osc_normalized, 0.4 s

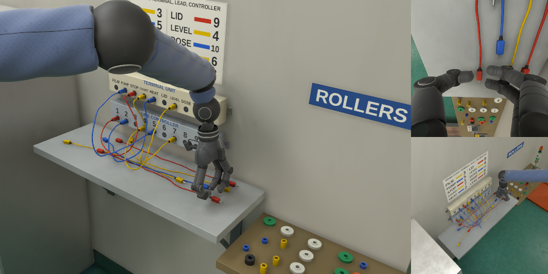R 924 -437 25, 2 -13 -99, 99 13 1, 22, tips 0 -23 159, 15 22 160, -15 22 160. Base. Camera 162 -1105 697, 66 61 -43, 70 -72 5

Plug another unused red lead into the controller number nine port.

[0.005, -0.023, -0.120, 0.000, 0.000, 0.000, 0.81, 0.000, 0.011, 0.007, 0.000, -0.014, 0.005, 0.000, -0.012, 0.004, 0.000, 0.000, 0.000]
